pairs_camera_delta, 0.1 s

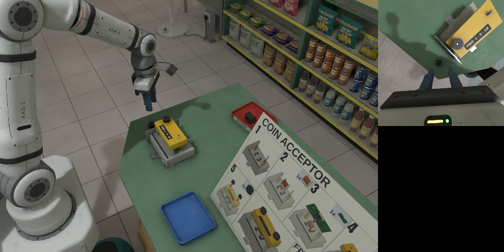R -126 -76 1080, 5 72 69, -21 68 -70, 36. Base. Camera 807, -4 -72 -69

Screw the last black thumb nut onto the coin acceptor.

position x=-6 y=+3 z=+12 rotation rx=+0.0 ry=-6.4 rz=-5.6 | base forward=+0 left=+0 turn_left=+0.0
